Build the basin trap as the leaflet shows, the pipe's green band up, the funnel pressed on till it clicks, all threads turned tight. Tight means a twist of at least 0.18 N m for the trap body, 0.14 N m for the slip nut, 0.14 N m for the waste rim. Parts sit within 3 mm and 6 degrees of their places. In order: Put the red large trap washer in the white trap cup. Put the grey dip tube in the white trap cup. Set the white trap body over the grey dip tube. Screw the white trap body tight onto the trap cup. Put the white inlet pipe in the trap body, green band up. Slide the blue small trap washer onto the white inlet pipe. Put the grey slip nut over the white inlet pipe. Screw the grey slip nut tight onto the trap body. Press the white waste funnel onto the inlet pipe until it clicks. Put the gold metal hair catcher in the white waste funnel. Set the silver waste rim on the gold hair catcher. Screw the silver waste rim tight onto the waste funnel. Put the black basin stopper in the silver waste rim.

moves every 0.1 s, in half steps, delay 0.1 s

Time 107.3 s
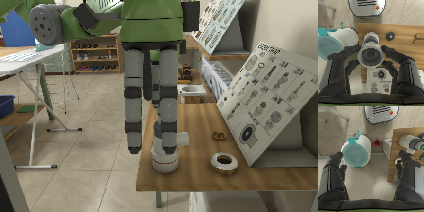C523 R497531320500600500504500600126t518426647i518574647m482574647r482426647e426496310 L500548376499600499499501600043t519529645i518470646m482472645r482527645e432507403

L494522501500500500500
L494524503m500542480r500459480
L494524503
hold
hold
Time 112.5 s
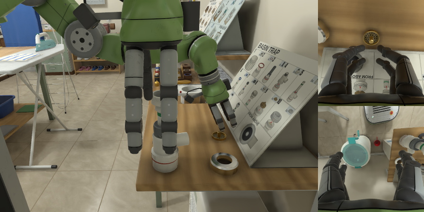C523 R498531320500600500504500600126t518426647i518574647m482574647r482426647e426496310 L548584410536593501497500600026t519521647i518479647m482479647r482521646e448517409

L498522500498500498500t499496500i500503500m500503500r500498500
L496522500498500498500t499494500i500505500m500505500r500496500
L498516502t500494500i500505500m500505500r500496500
L498508500t500494500i500505500m500505500r500496500
Lt500494500i500505500m500505500r500496500
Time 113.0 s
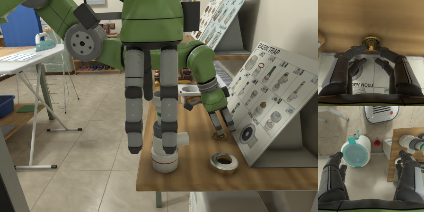C523 R498531320500600500504500600126t518426647i518574647m482574647r482426647e426497310 L548590410538593501497500600017t518516647i518483647m482483647r482518646e448518409

Li500505500m500505500r500496500
Lt500499499i500502500m500505500r500496500
Lt500499499i500500499r500496500
Lt500498499i500502499m500501500r500498500
Lt500494498i500508497m500506497r500495498
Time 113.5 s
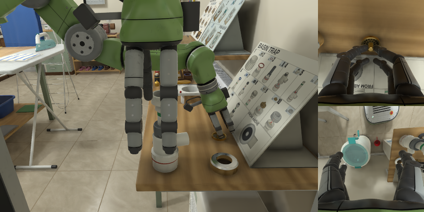C523 R498531320500600500504500600126t518426647i518574647m482574647r482426647e426497310 L548590410538593501497500600010t518512647i518486647m482490647r482513646e448518409

Lt500490496i500515494m500511494r500490495
Lt500487495i500519493m500515493r500486494
Li500518493m500511495r500490495
Li500517493
Lm500509496
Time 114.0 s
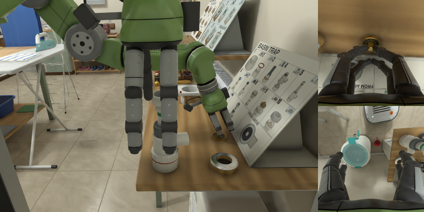C523 R498531320500600500504500600126t518426647i518574647m482574647r482426647e426497310 L548590410538593501497500600006t518510647i518487647m482496644r482507644e448518409

L498498502t500489495i500516493m500508496r500491496
hold
Li500515494m500507497r500493497
L498498500t500490496
hold
hold
